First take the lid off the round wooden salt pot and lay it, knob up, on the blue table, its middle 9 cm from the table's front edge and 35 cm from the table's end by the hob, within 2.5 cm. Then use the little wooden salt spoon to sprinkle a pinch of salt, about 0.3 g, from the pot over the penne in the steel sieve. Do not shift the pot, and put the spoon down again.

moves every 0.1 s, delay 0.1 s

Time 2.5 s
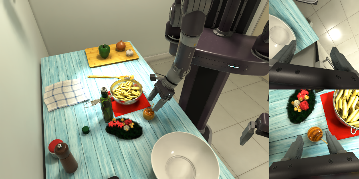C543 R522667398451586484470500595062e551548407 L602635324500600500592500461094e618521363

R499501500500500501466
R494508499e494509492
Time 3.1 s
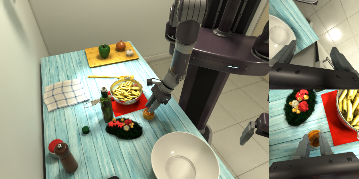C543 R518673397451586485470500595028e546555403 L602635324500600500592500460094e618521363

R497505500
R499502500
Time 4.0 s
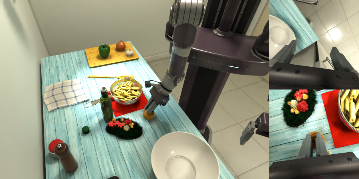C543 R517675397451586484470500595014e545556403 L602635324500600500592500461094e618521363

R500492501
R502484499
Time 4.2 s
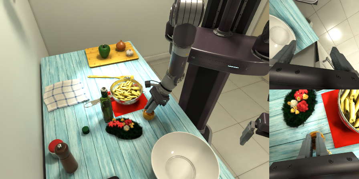C543 R517674397452586485470500595014e545555403 L602635324500600500592500461094e618521363

R516480492500499501500
R531481486
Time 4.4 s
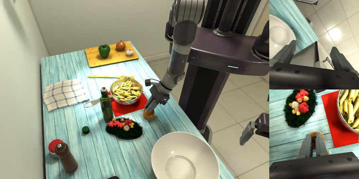C543 R518670396451586484470500595014e548551403 L602635324500600500592500461094e618521363

R541487481500499500500
R545495478500498500500
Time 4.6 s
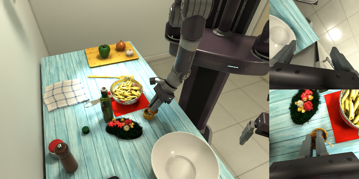C543 R526667392451586484469500595014e557548401 L602635324500600500592500461094e618521363

R546502478
R545507479500498499500
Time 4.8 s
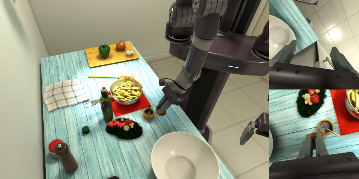C543 R536666387450585483467500595014e566548399 L602635324500600500592500461094e618521363

R538519482
R528531487500499499500
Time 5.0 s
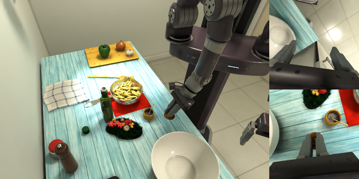C543 R545668383451585483466500594014e573552397 L602635324500600500592500461094e618521363

R516533493500498499500
R506528498
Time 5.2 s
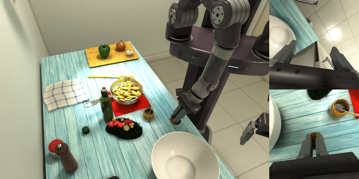C543 R550676380451585483466499594014e577559395 L602635324500600500592500461094e618521363

R501520501
R500513502
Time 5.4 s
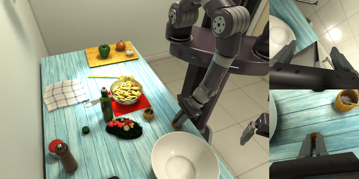C543 R551681380451586482465499594014e577564394 L602635324500600500592500461094e618521363

R500506501
hold
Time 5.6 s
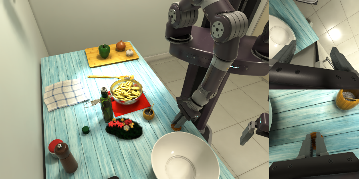C543 R551683380452586482465500594014e577565394 L602635324500600500592500461094e618521363

hold
hold
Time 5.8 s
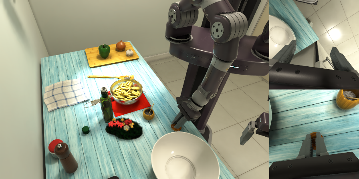C543 R551683380452586482465500594014e577565394 L602635324500600500592500461094e618521363

R500501501500500500514
hold
hold
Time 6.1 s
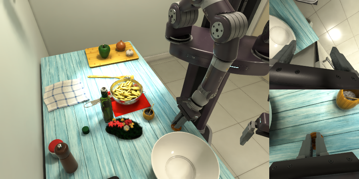C543 R551683380452586482465500594028e577565394 L602635324500600500592500461094e618521363

hold
R500496502501498500500
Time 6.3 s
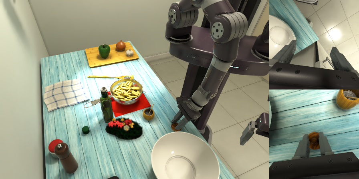C543 R551683380452586482465500594028e577565394 L602635324500600500592500461094e618521363

R502489503504496500500
R504480505509492502500
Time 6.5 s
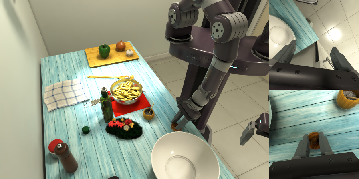C543 R551682380452586482463498593028e578563394 L602635324500600500592500461094e618521363

R503473507515486503500
R498473513519482504500
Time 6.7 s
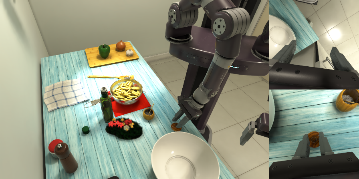C543 R552677381452586486456490589028e579557393 L602635324500600500592500461094e618521363

R489477519521480504500
R481485523521480504500
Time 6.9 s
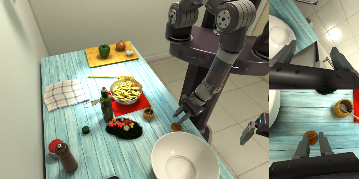C543 R551672384451587492444476580028e578552392 L602635324500600500592500461094e618521363

R476493525521481504500
R474499525521481504500
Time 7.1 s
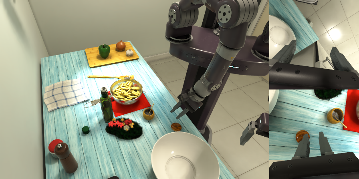C543 R547669389449586498434463566028e575551390 L602635324500600500592500461094e618521363

R473501525520481504500
R474502523520480504500
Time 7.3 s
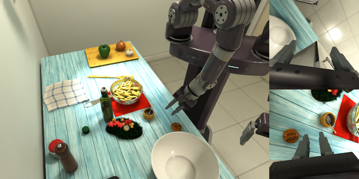C543 R541669394447585504427452549028e572553388 L602635324500600500592500461094e618521363

R476502521520480504500
R480503517518483504500
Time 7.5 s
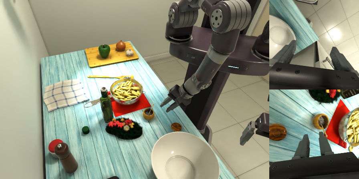C543 R535670399443582508423444529028e570555385 L602635324500600500592500461094e618521363

R485505511515486503500
R491504507510491502500
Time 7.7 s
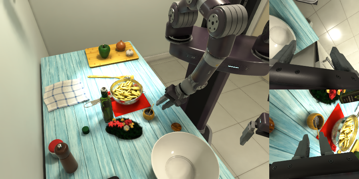C543 R531671402440579512422439512028e568558383 L602635324500600500592500461094e618521363

hold
hold
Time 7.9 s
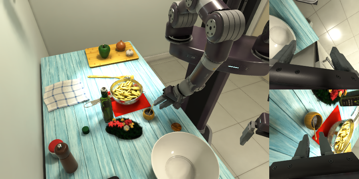C543 R530672403439578513422438504028e568560383 L602635324500600500592500461094e618521363

hold
hold
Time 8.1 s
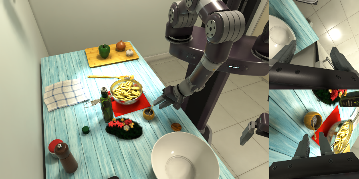C543 R530672403438578513422437504028e568560383 L602635324500600500592500461094e618521363

R495506508500500500492
R490511514500501500500
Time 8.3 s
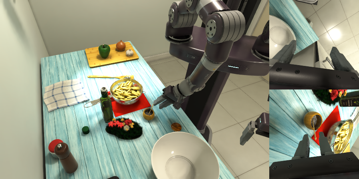C543 R530672403438578513422437504026e568561383 L602635324500600500592500461094e618521363

R490512512
R492510508499501500500
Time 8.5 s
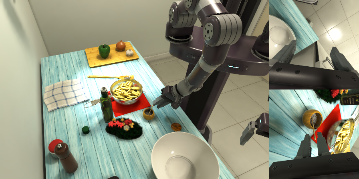C543 R527675406438578514422437505020e565564383 L602635324500600500592500461094e618521363

R494507504
R495505503500501500500
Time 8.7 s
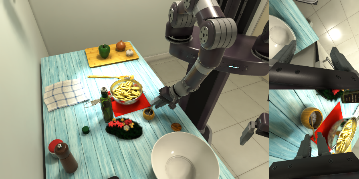C543 R525677408439578514422437505020e564566383 L602635324500600500592500461094e618521363

hold
hold
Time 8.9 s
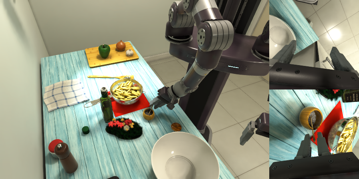C543 R524678408439578515422437506020e562567382 L602635324500600500592500461094e618521363

hold
R500499501500500500480
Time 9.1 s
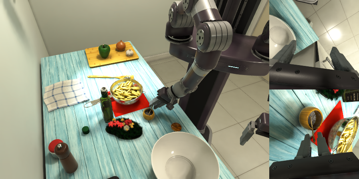C543 R524678408439578515422437506020e563567382 L602635324500600500592500461094e618521363

hold
hold
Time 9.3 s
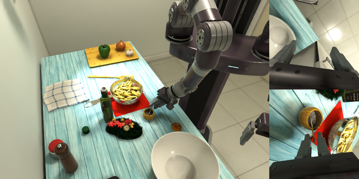C543 R524678408439578515422437506005e562567382 L602635324500600500592500461094e618521363

hold
R501499501498500501500
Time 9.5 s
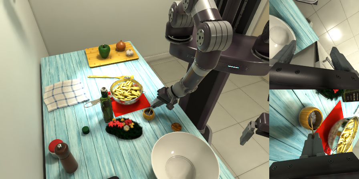C543 R524678408439578515422437506005e562567382 L602635324500600500592500461094e618521363

R501498502494500503500
R502496504491500505500
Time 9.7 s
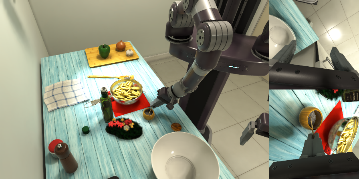C543 R525678408438577513423437507005e564567383 L602635324500600500592500461094e618521363

R503493506489500507500
R504490505489503507500
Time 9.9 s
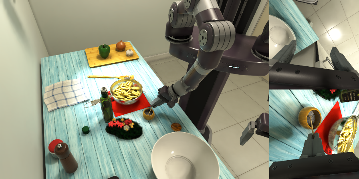C543 R525677409435575507426434512005e569568386 L602635324500600500592500461094e618521363

R506488503491508506500
R507487501494511505500
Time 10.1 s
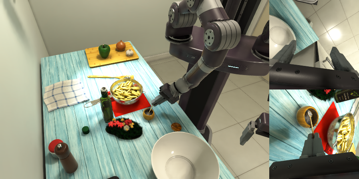C543 R526675409431572503430432520005e574567388 L602635324500600500592500461094e618521363

R507487500497512503500
R505490500499509501500
